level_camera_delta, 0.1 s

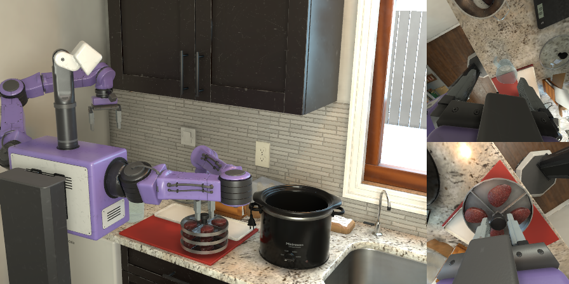R -26 740 1671, 0 100 0, -91 0 -40, 41. L -426 504 1995, 0 100 0, 92 0 39, 94. Base. Camera 1780, 0 27 96, 100 -1 0

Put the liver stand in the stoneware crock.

R500500500500537500485 L500500500
